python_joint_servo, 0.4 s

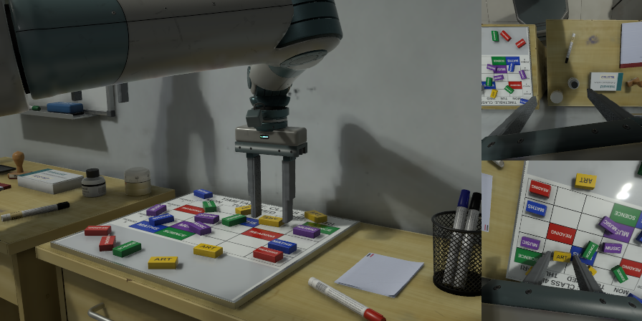R joints 99 41 -114 80 100 -74 38, 696 -333 783, 0 0 -100, 3 100 0, 56. L joints 106 17 -94 65 103 -97 48, 724 107 993, 0 0 -100, 0 100 0, 128. Torso joints 576. Base. Camera -201 -762 1107, 86 47 -22, 48 -88 -3
right.servo_j([1.735, 0.717, -1.991, 1.402, 1.749, -1.287, 0.669])
right.gripper.move(0.056)
left.servo_j([1.851, 0.300, -1.637, 1.139, 1.805, -1.698, 0.845])
left.gripper.move(0.128)
torso.move(0.576)
base.move(0.000, 0.000, 0.000)

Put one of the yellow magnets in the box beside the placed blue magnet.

right.servo_j([1.737, 0.711, -2.018, 1.398, 1.759, -1.263, 0.666])
right.gripper.move(0.049)
